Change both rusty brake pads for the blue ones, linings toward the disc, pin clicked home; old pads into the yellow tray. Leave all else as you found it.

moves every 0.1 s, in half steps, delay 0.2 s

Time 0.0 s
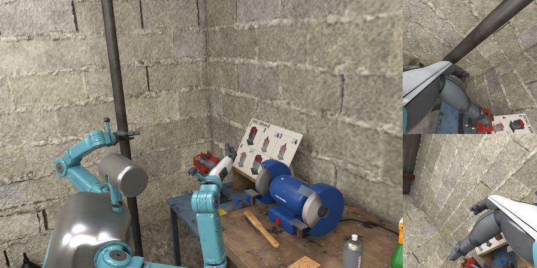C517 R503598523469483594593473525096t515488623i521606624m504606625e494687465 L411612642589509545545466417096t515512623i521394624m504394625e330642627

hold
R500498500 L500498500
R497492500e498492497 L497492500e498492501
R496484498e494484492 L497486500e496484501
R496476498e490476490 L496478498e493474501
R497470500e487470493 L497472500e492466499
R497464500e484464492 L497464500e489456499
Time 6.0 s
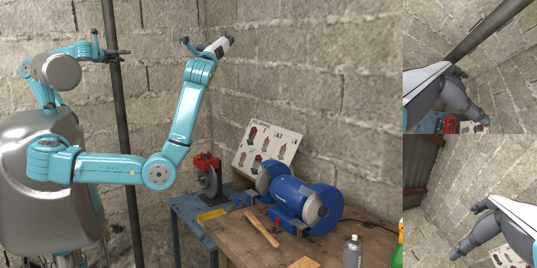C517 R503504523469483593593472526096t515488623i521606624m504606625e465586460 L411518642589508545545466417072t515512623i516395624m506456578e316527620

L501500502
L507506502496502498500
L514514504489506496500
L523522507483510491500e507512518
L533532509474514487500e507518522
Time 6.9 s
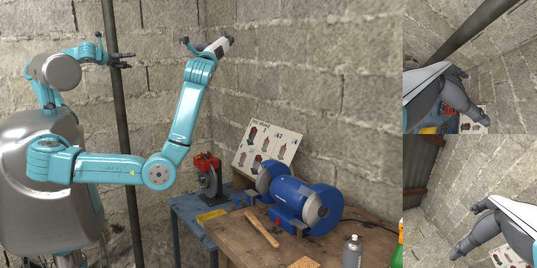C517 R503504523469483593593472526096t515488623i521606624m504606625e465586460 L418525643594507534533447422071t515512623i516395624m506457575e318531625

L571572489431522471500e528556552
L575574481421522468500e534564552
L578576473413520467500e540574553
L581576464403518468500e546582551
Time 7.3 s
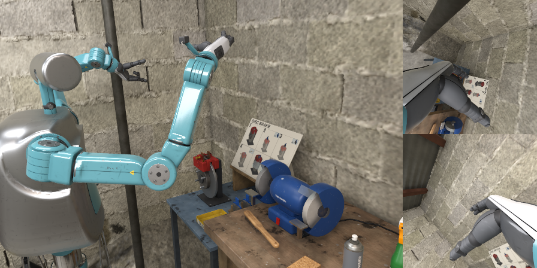C517 R503504523469483593593472526096t515488623i521606624m504606625e465585460 L432538642598498518508414449071t515512623i516395624m506457575e323541635

L581576454394518470500e549590545
L578572448385516472500e553594537
L576568442379514477500
L574564439371512483500
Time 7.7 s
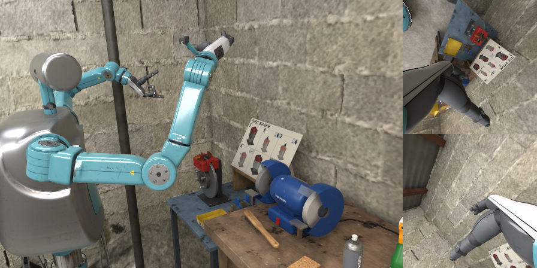C517 R503504523469483593593472526096t515488623i521606624m504606625e465585460 L449554634598484511482403517071t515512623i516395624m506457575e333557646

L571562438366512486500e563610511
L568562438362510490500e563606498
L564562436361510496500
L559566433360510501500
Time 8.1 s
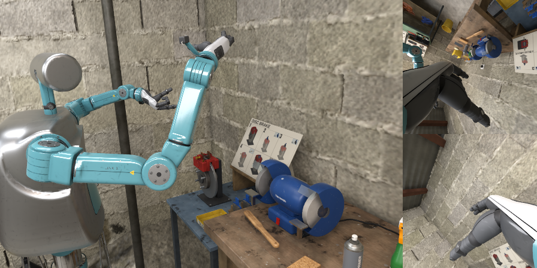C517 R503504523469483593593472526096t515488623i521606624m504606625e465586460 L465568623597483519476460588071t515512623i516395624m506457575e346580651

L554570434361508506500e567608462
L549574430364508509500e565604450
L544578424368508511500e563600437
L538582419372506513500e559592430
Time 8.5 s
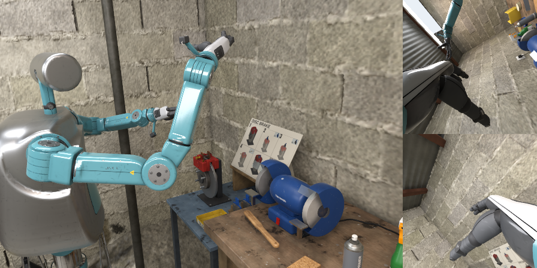C517 R503504523469483593593472526096t515488623i521606624m504606625e465586460 L478582609598505520481555581071t515512623i516395624m506457575e360603646

L529586415379504515500e554584421
L520588407386502517500e551576416
L513584400393498519500e547566411
L502580393401496520500e542558408
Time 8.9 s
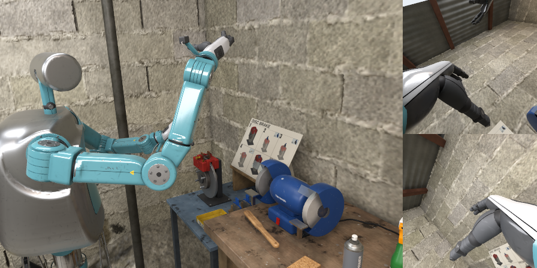C517 R503504523469483593593472526096t515488623i521606624m504606625e465586460 L486600592597524500476597504071t515512623i516395624m506457575e372623631

L492574391408496520500e534548409
L484568393417494521500e531538411
L478558395427494520500e527530415
L472550397437494520500e522524418
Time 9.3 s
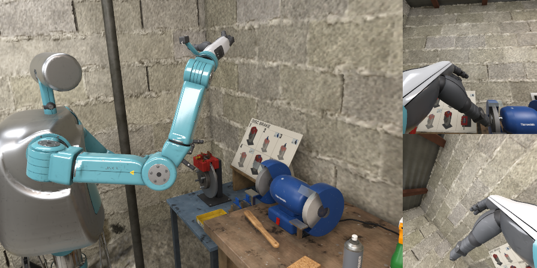C517 R503504523469483593593472526096t515488623i521606624m504606625e465585460 L487618569593530480464570438071t515512623i516395624m506457575e381636612

L467540404444492519500e518518424
L464532413451492519500e516512431
L466524425460494517500e514508440
L469518435467494513500e510504448
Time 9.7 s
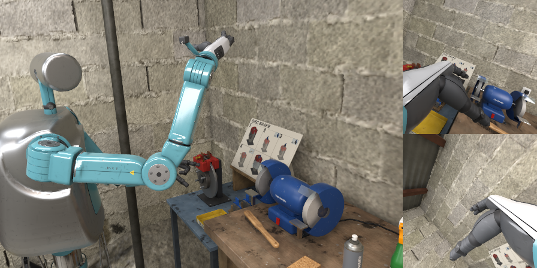C517 R503504523469483593593472526096t515488623i521606624m504606625e465586460 L481629547591530470462526411071t515512623i516395624m506457575e386641595

L472514446475494510500e508502455
L476510458482496509500e505500465
L483506473486498508500e504500476
L490502485491498505500e502500486
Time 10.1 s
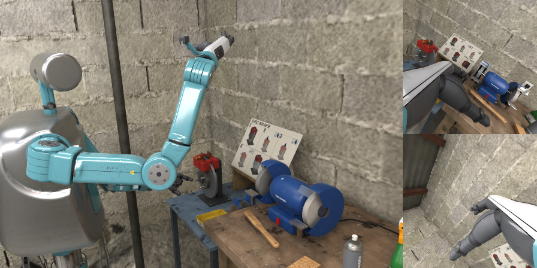C517 R503504523469483593593472526096t515488623i521606624m504606625e465585460 L474633532589530466465499406071t515512623i516395624m506457575e388642583

L497500493e502500493
hold
L500500500
hold
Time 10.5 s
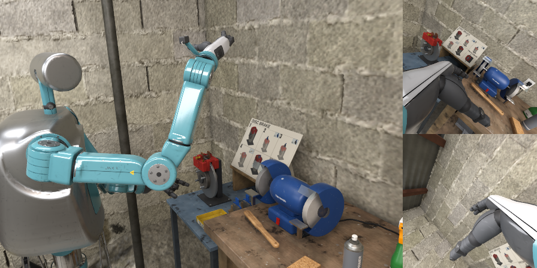C517 R503504523469483593593472526096t515488623i521606624m504606625e465586460 L472634528589531465467491406071t515512623i516395624m506457575e389642580

Rt500501501i500499501m500498500 Lt500499501i500506502
R499510506496502501500t500507501i500493501m500493500 Lt500493501i500512501
R500524516489504499500t500511501i500488501m500488500 Lt500489501i500516501
R501544527480506498500t500514501i500486501m500488500 Lt500487501
R502562537475508497500t500513500i500488500m500488500 Lt500489501i500510500
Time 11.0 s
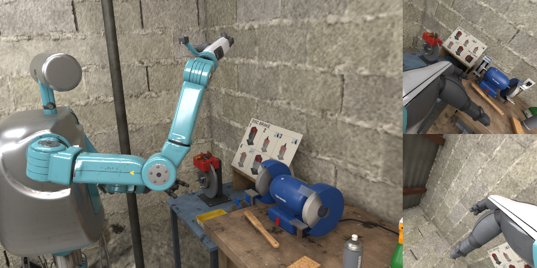C517 R503505524470485594593473525095t515492624i521601625m504602625e465586460 L472634528589531465466491406064t515510624i516404626m506457575e389642580

R501580543468512498500t500512500i500489500m500488500 Li500512500
R502592542460514498500t500513500i500489500m500488500 Lt500496498i500513500
R504598537458514498500t500514500i500489500m500488500 Lt500493499i500512500
R507600531459514500500t500512500i500488500m500488500 Lt500491500i500512500
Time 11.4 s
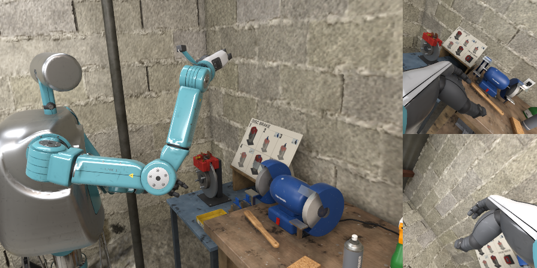C517 R503520532477505597594476524064t515508624i521585626m504587625e464589458 L472634528589531465466491406044t515497625i516418625m506457575e389642580

R506604521457516501500t500510500i500488500m500488500 Lt500489500i500511500
R508606514457518501500t500509500i500487500m500488500 Lt500489500i500505500
R508604504457520501500t500509500i500494500m500489500 Lt500490500i500504500
R509604495458522502500t500508500i500494500m500495500 Lt500489500
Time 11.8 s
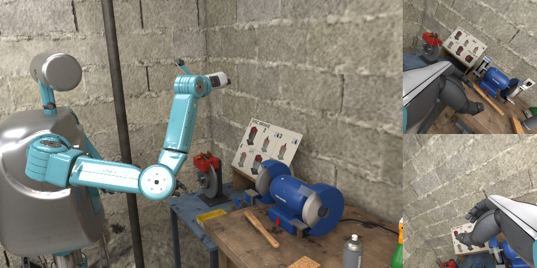C517 R505543538488534593597483519035t515521624i521571626m504572625e463592455 L472634528589531465466491406027t515487625i516432626m506457574e389642580

R507606487458522505500t500503500i500496500m500496500 Lt500495500
R505604481458522505500t500501500i500498500m500499500 Lt501487497i502515496m500500498
R500602474458522508500t500506498i500495498m500496499 Lt499497500i499500500m500499500
R496602470458524508500t500501500i500499500m500499500 Lt500493499i500505499m500500499
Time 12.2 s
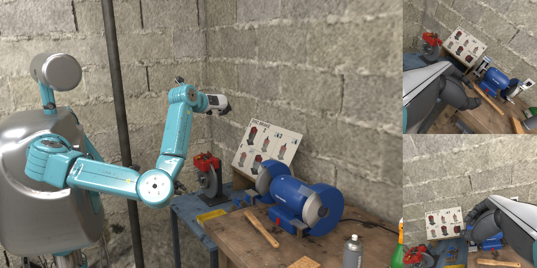C517 R507567536500561580599489508020t515529625i521563626m504564626e462595451 L472634528589531465466491406015t515476625i516435626m506457574e389642580

R490600465459526510500t500504499i500497499m500498499 Lt501484495i501512495m500500498
R483598463459526510500t501509497i500494498m500497498 Lt500500501i499496501m500500501
R473596460460526511500t500500501i500501500m500501500e497506493 Lm500500501
R463592460462526513500m500501501
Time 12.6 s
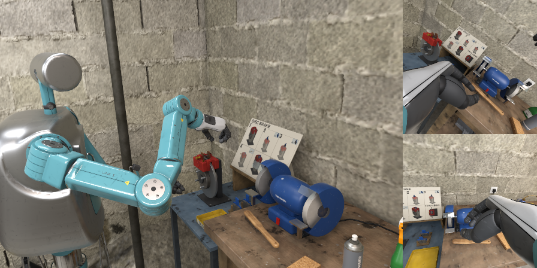C517 R506589528509581557600495492015t515532624i521561625m504562625e461597448 L472634528589531465466491406000t516464622i517447622m506456573e389642580

R457580462464526513500
R455568469469522512500e501494502 Lt500502500i500498500
R461550477476518509500t500499500e506480495
R471532482484514505500e508476494
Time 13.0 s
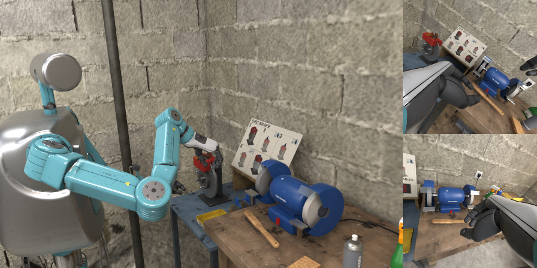C517 R498608519510594532596499474016t515532625i521562625m504563625e460599447 L472634528589531465466491406010t515471625i515436626m506456574e389642580

R483516491e503486498
R495504497497502502500
hold
hold
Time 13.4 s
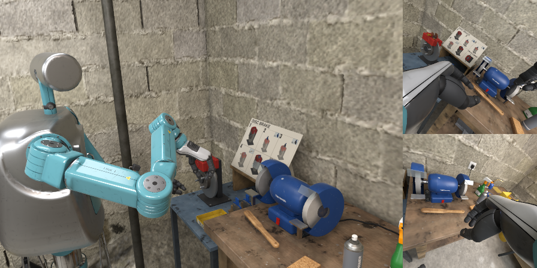C517 R493614515509597522594499466016t515531625i521562625m504562625e461596446 L472634528589531465466491406011t515472625i515435625m506456574e389642580

hold
B503501504
B510503513
B518506525
B526510536
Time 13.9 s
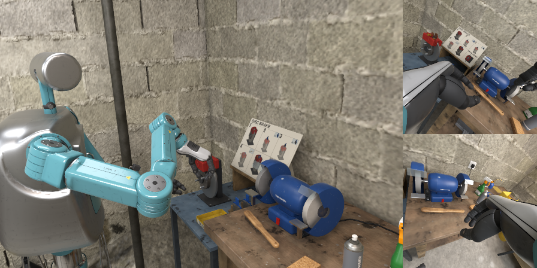C517 R493614516508597522594499466016t515531625i521562625m504562625e462596447 L472634528589531466467491406011t515472625i515435625m506456574e389642580

B534513546
B540515555
B545517562
B549519568
